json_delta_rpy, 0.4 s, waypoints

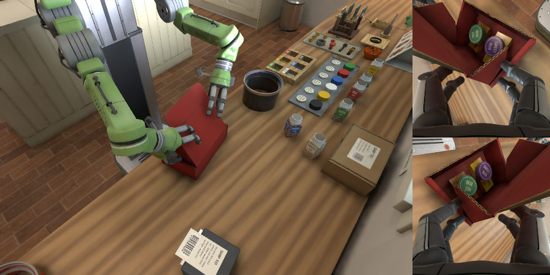R 511 -136 137, -4 64 -77, 28 75 60, 69, tips 18 -42 147, 18 43 146, -18 42 146, -18 -42 147. L 467 43 138, 25 -58 -77, -59 54 -60, 69, tips 19 42 146, 18 -43 146, -18 -42 147, -18 42 146. Base. Camera 876 -412 727, -44 46 -77, 72 70 0

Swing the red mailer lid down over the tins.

{"right": {"position": {"x": -11.6, "y": -7.1, "z": -30.0}, "rotation": {"roll": -11.6, "pitch": 1.8, "yaw": 2.6}, "grip": 0.53, "thumb": {"thumb_x": 1.0, "thumb_y": 1.0, "thumb_z": 0.0}, "index": {"index_x": 0.0, "index_y": -1.4, "index_z": 0.9}, "middle": {"middle_x": 0.0, "middle_y": 0.3, "middle_z": 0.0}, "ring": {"ring_x": 0.0, "ring_y": 0.1, "ring_z": 0.0}}, "left": {"position": {"x": -13.4, "y": -0.3, "z": -29.9}, "rotation": {"roll": 9.2, "pitch": 6.8, "yaw": -1.8}, "grip": 0.53, "thumb": {"thumb_x": -0.8, "thumb_y": -0.1, "thumb_z": 0.0}, "index": {"index_x": 0.0, "index_y": 1.4, "index_z": 0.1}, "middle": {"middle_x": 0.0, "middle_y": -0.3, "middle_z": 0.0}, "ring": {"ring_x": 0.0, "ring_y": 0.3, "ring_z": 0.0}}}
